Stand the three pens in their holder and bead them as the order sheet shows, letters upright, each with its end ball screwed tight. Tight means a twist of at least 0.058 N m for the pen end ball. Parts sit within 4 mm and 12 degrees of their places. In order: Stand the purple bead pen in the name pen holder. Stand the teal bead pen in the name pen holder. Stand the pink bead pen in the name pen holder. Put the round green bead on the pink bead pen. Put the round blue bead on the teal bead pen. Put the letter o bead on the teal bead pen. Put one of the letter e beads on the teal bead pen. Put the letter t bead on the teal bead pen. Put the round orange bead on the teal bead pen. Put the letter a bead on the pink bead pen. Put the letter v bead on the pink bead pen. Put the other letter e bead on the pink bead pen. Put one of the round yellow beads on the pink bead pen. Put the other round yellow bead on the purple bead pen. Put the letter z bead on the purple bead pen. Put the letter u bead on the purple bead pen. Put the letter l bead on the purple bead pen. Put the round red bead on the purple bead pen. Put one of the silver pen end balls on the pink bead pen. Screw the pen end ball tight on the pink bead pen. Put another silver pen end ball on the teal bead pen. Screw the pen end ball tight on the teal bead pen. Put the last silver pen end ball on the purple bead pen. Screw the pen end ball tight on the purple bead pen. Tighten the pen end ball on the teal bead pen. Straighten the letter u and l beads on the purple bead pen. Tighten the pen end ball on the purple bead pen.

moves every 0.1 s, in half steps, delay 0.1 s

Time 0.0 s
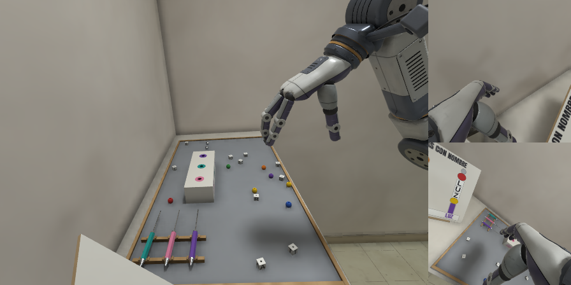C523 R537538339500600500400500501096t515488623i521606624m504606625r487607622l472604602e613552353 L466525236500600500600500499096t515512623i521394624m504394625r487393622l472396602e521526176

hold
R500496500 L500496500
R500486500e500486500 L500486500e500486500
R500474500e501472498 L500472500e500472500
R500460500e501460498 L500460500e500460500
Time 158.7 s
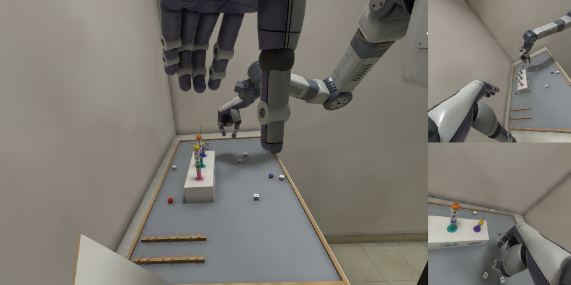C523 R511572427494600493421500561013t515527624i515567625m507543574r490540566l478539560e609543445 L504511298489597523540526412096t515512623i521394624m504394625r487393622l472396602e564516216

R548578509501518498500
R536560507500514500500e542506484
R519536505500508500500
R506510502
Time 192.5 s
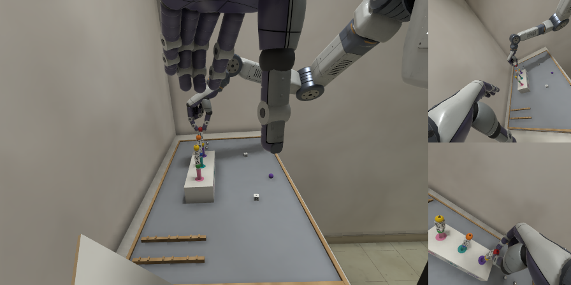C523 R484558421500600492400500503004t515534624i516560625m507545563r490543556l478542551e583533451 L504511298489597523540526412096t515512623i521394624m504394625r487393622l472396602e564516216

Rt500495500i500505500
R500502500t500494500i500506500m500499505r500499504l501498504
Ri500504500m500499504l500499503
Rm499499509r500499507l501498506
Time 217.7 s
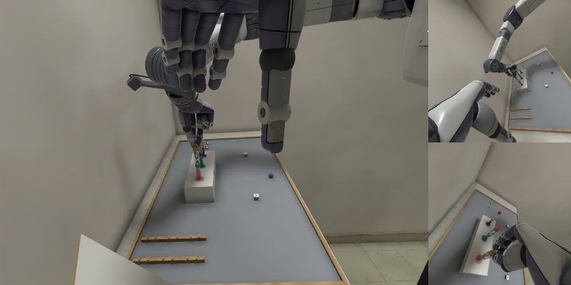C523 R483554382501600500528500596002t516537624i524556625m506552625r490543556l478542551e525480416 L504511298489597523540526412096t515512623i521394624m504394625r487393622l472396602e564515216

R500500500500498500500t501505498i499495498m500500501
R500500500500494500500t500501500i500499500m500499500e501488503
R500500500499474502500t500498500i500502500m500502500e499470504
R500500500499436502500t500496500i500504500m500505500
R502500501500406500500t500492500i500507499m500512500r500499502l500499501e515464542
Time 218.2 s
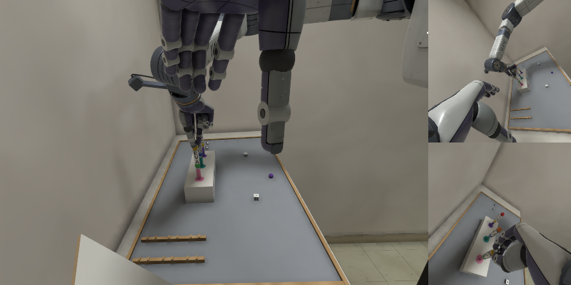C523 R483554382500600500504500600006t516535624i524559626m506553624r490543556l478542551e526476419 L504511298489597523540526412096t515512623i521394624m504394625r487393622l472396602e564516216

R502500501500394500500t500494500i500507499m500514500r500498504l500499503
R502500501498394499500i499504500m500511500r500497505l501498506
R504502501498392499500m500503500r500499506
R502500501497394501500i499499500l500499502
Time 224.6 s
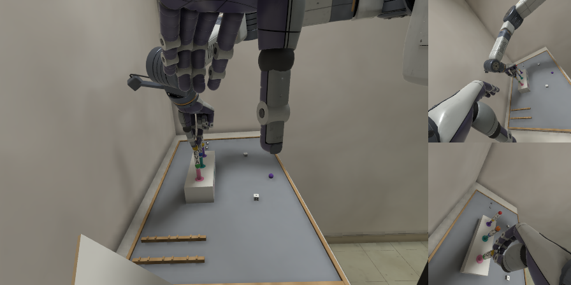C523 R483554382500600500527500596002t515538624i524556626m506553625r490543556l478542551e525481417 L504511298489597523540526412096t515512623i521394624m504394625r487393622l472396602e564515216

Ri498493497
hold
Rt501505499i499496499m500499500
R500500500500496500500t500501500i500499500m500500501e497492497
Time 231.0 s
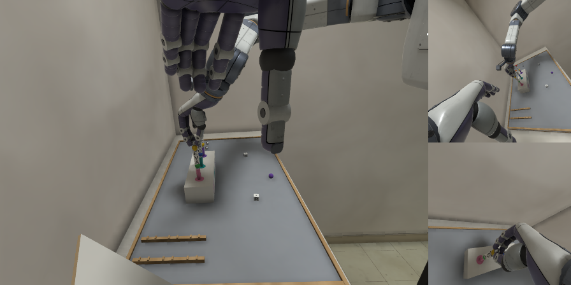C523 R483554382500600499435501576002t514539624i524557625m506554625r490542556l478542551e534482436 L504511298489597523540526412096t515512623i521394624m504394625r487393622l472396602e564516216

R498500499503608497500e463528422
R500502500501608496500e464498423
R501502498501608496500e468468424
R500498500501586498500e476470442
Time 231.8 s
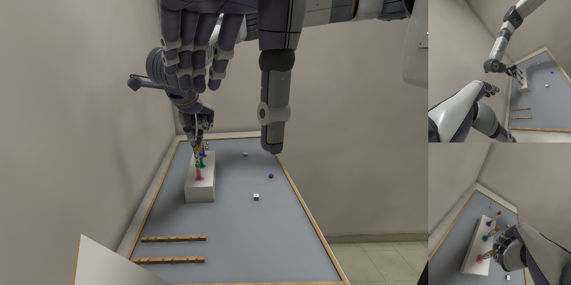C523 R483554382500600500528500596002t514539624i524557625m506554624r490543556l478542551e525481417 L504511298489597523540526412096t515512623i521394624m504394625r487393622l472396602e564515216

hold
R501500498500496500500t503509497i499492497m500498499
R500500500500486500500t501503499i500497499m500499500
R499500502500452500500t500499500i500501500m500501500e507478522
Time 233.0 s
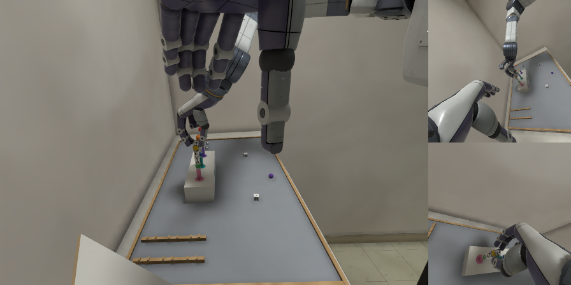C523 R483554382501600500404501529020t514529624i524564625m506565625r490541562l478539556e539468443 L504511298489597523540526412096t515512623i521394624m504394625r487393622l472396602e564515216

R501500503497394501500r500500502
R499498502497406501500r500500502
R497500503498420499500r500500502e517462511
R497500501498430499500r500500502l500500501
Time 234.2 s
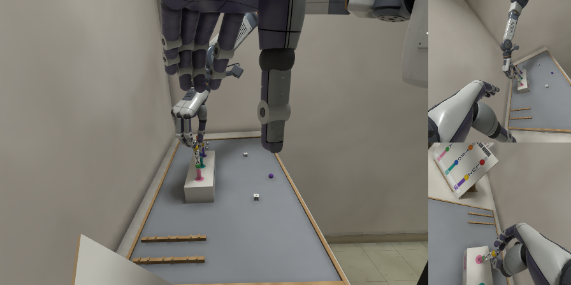C523 R483554383501600500445500417020t514529624i524564625m507564625r490540566l479539560e548468453 L504511298489597523540526412096t515512623i521394624m504394625r487393622l472396602e564516216

R500502500500434500500e502594507 Le499502502
R499500502498422499500
R497500501497410501500
R496500499499398502500
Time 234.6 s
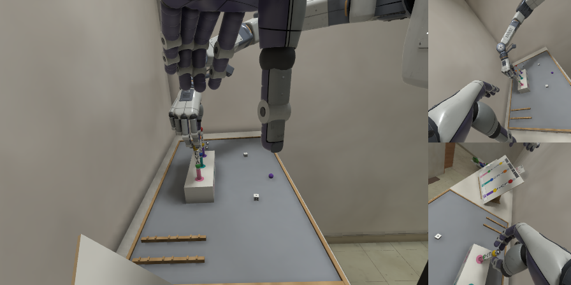C523 R483554383501600500498500400020t514529624i524564625m507564625r490540566l479539560e545484450 L504511298489597523540526412096t515512623i521394624m504394625r487393622l472396602e564516216

R497500497500392500500e440520420
R499500497500390500500
R499500497500390500500e440502401
R498500499502392501500t501504500i500496500m500495500e446488399
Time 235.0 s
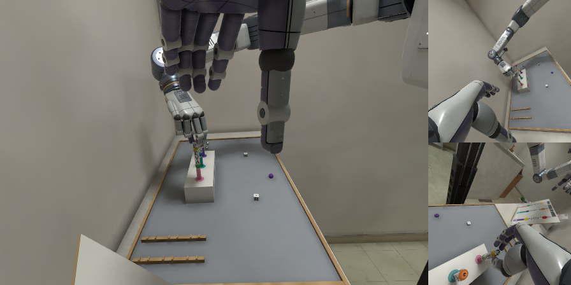C523 R483555383501600498571498429020t514529624i524564625m507564625r490540566l479539560e532487432 L504511298489597523540526412096t515512623i521394624m504394625r487393622l472396602e564516216

R496498499502392501500
R498498499502406501500i500495500m500495500
R498498499504446501500t500503500i500495500m500495500
R497498501504482501500i500495500m500495500e492488482
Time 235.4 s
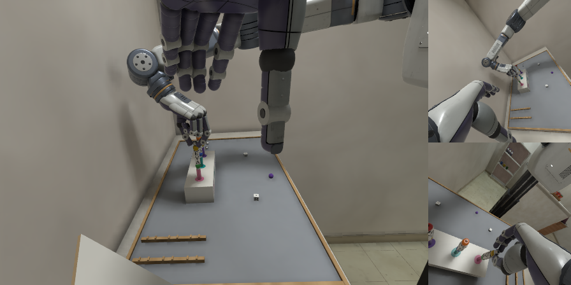C523 R483554382501600499599499485010t515533624i524559625m507558625r490540566l479539560e526486417 L504511298489597523540526412096t515512623i521394624m504394625r487393622l472396602e564516216

Rt500503500i499495500m500495500
R499500502502514501500t500499500m500495500
R499502502502554501500t500502499i499498499m499499499
R501502503502590501500t501508497i499497498m499498498r500500498l500501498
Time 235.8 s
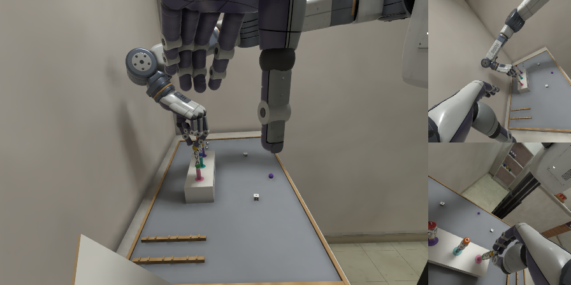C523 R483554382501600500595499470007t515533624i524555626m507553626r490540566l479539560e527486420 L504511298489597523540526412096t515512623i521394624m504394625r487393622l472396602e564516216

R500500504502606501500t502515496i499495498m499496497r500500497l501500497e541500592
R500500504500610500500t502514496i499494498r500500497l501500497
R501498503500610500500i498492497m500496498r500500497l501500497e560490599
R502498501499608502500i498490497r500500497
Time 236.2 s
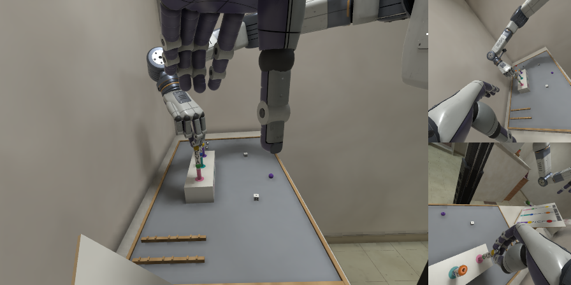C523 R483554383501600501545500411002t514537623i524557626m506553624r490540562l479539556e536485439 L504511298489597523540526412096t515512623i521394624m504394625r487393622l472396602e564516216

R503500499499610502500t503510497m500496499r500500497l500500498e561476582
R503498499497604501500r500500497l500500498
R503498499497590501500
R501500498499576502500r500501498l500501498e525450526 Le499500502
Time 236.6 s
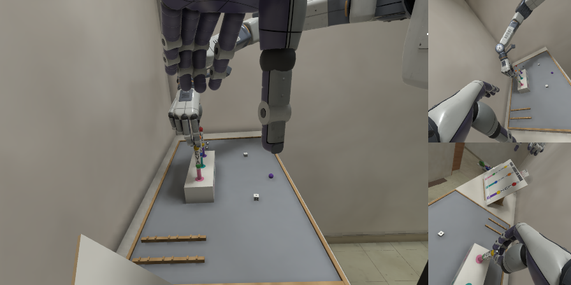C523 R483554383501600500472500404002t514537623i524556626m506552625r491540559l479539554e548480453 L504511298489597523540526412096t515512623i521394624m504394625r487393622l472396602e564516216

R501500498502568501500
R501500498500558500500
R501500498499552502500t504512496r499501498l500501499
R503500499500548500500e498476495
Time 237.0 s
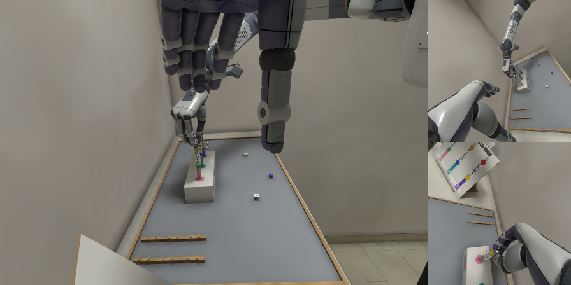C523 R483555383501600500433501426002t514536624i524556626m506552624r490541557l479540552e549468453 L504511298489597523540526412096t515512623i521394624m504394625r487393622l472396602e564516217

R503500499500546500500e506506507
R501500498500552500500i497491496r500502499l500501499e508542512
R500500500500566500500e507558511
R497500501500578500500
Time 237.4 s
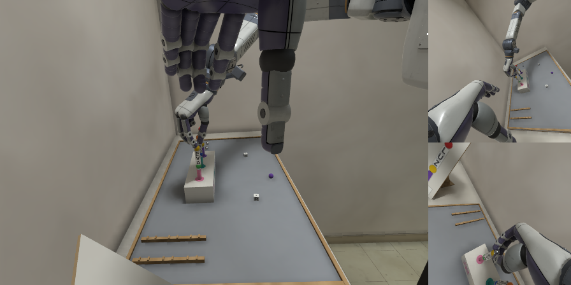C523 R484555383501600500409501458002t514536624i524556626m506551624r490543556l478542551e550474455 L504511298489597523540526412096t515512623i521394624m504394625r487393622l472396602e564516217

R498500499502590501500
R497500497502602501500e453522453
R497500497502608501500
R497500497503608499500e440518427
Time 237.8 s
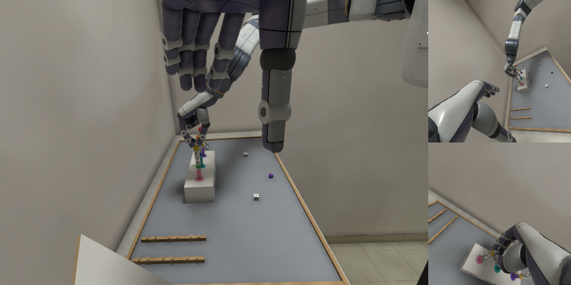C523 R483554383500600499404500529003t514536624i523556626m506551624r490543556l478542551e542480447 L504511298489597523540526412096t515512623i521394624m504394625r487393622l472396602e564516217

R499500497503608499500
R500500500503610499500e448524417
R500500500501610498500
R501500498501610496500e461512422
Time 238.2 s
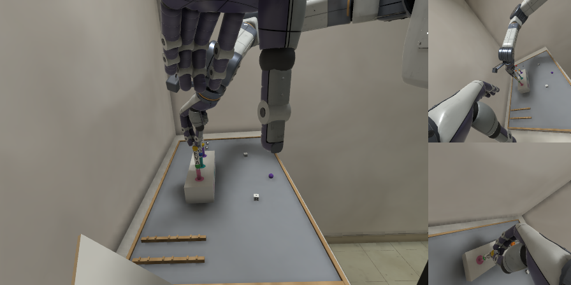C523 R483554383499600499454501589003t514536624i523556626m506551624r490543556l478542551e532486432 L504511298489597523540526412096t515512623i521394624m504394625r487393622l472396602e564516217

R501502498501610496500e460482417
R499500497503608497500m500498499e468460424
R499498497501576496500e481468448
R501498498501534498500
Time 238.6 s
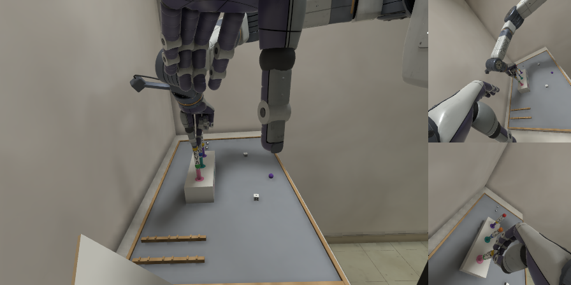C523 R483555382500600500524500597003t514537624i523557626m506552624r490543556l478542551e525481417 L504511298489597523540526412096t515512623i521394624m504394625r487393622l472396602e564516217

Rt503511496m500499499
Rt503507498i499492497m500501500
hold
R498500499m500499500
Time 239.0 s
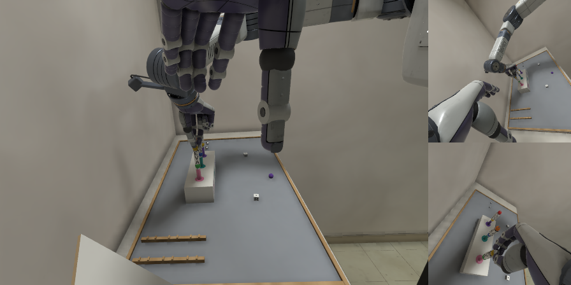C523 R483554382500600500528500596003t514536624i524556626m506553625r490543556l478542551e525481416 L504511298489597523540526412096t515512623i521394624m504394625r487393622l472396602e564516217

Rt502505499i499495498m500499500
R500500500498496499500t500501500i499499500
R500500500498480499500t500499500i500502500m500502500
R500500500500442500500t500497500i500504500m500504500e505478521
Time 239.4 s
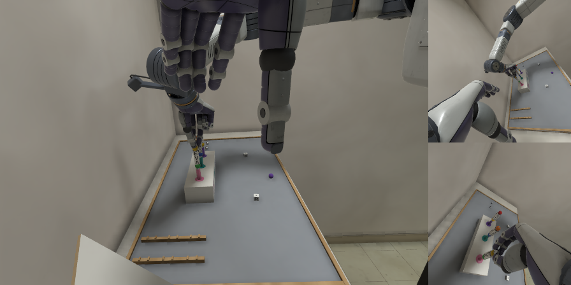C523 R483554382501600499522500598005t514535624i524558626m506553625r490543556l478542551e525480417 L504511298489597523540526412096t515512623i521394624m504394625r487393622l472396602e564516217

R502500501500408500500t500493500i500507500m500510500r500500501l500500501 Le496498499
R502500501500394500500i500507499m500513500r500498504l500498504
R502498501497394501500t501497500i499504499m500511500r500499503l500499503
R502500501497394501500i500501500m500504501r500498506l501498505e535468568
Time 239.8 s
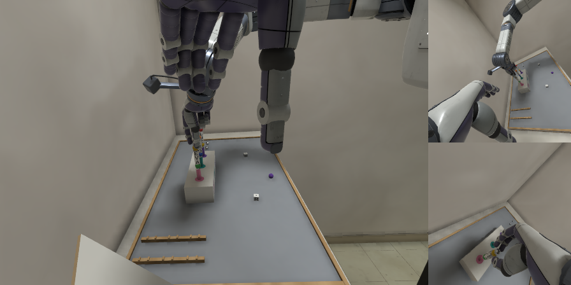C523 R483554382501600500450501587021t514529624i524565625m506565624r490541559l478540554e530473428 L504511298489597523540526412096t515512623i521394624m504394625r487393622l472396602e564516216

R502500501500394500500m500499501l500500503
R502500501500394500500r500500504l500500503
R501500503498394499500r500500502l500500502e553484575
R501500503497394501500r500500502
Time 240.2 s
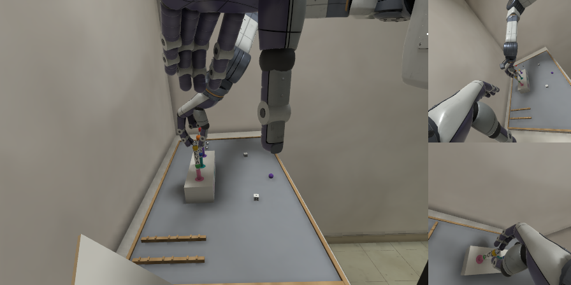C523 R483555382501600501403501525020t515530624i524565626m506564625r490541564l478540558e539468443 L504511298489597523540526412096t515512623i521394624m504394625r487393622l472396602e564515216

R501500503497398501500r500500502e547480551
R501502503498410499500r500500502l501500501
R497500501496420499500e517462511
R497500501496432499500
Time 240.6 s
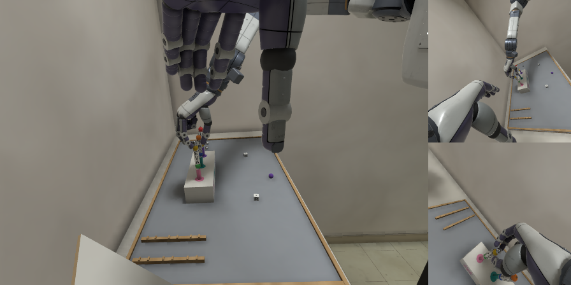C523 R484555383502600501410502457020t515530624i524565626m506564625r490541566l479540559e546463450 L504511298489597523540526412096t515512623i521394624m504394625r487393622l472396602e564516216

R495498502497452501500l500499501
R495498502499466502500
R497498503500470500500e495486490
R496498500500472500500
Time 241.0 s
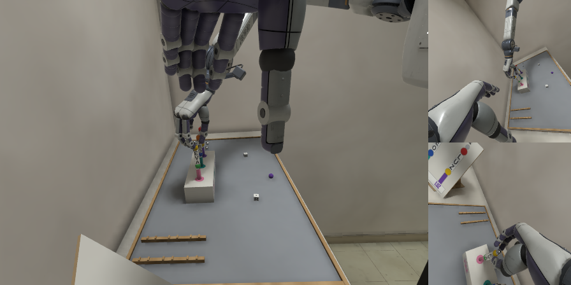C523 R483554383501600500427501431020t515530624i524565626m506564625r490540566l479539560e544455446 L504511298489597523540526412096t515512623i521394624m504394625r487393622l472396602e564516216

R500502500500472500500
R501502503500470500500
R499500502498466499500e515572529
R500500500500450500500e513592524
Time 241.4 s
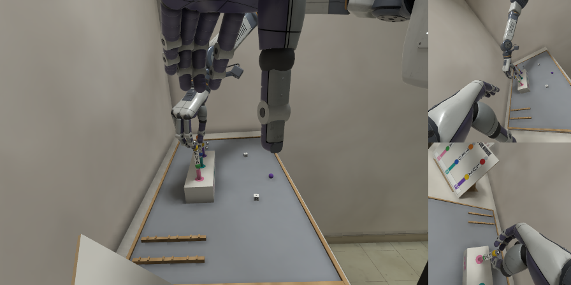C523 R483554383501600500445501417020t515530624i524565626m506564625r490540566l479539560e547468452 L504511298489597523540526412096t515512623i521394624m504394625r487393622l472396602e564515216

R500500500499434502500e505596508 Le500502500
R499502502497422501500
R497500503498410499500
R496500499500398500500
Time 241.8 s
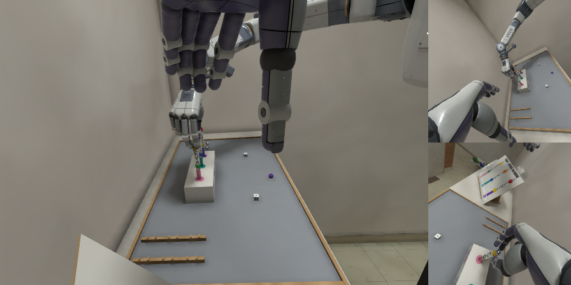C523 R483555383501600500499500400020t515530624i524565626m506564625r490540566l479539560e545484450 L504511298489597523540526412096t515512623i521394624m504394625r487393622l472396602e564516216

R497500497500392500500e440518420
R497500497500390500500
R497498497500392500500e440502401
R499500497502392501500t500503501i500494500m500495500e446492399
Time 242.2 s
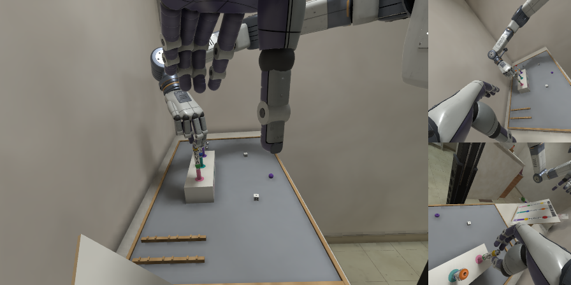C523 R483555383501600499570498429020t515530624i524565626m506564625r490540566l479539560e532487432 L504511298489597523540526412096t515512623i521394624m504394625r487393622l472396602e564516216

R498498499501390503500
R498498499502404501500t500504500i500494500m500494500e471488423
R498498499504446500500t500506500i500494500m500494500
R497498501504482501500t500506500i500494500m500494500
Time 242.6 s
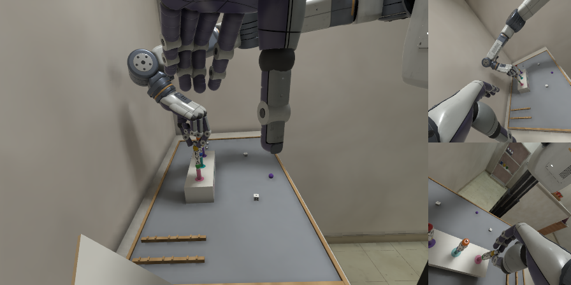C523 R483554382501600499599498485009t515534625i524558626m506558626r490540566l479539560e526486417 L504511298489597523540526412096t515512623i521394624m504394625r487393622l472396602e564516216

Rt500505500i499493500m500494500
R499500504502514501500t500503499i499497499m500499499
R499502502502554501500t501509497i498496498m500497498r500500499l500501499
R499502502502590501500t502515495i498494497m500495497r500500497l501500497e528502570
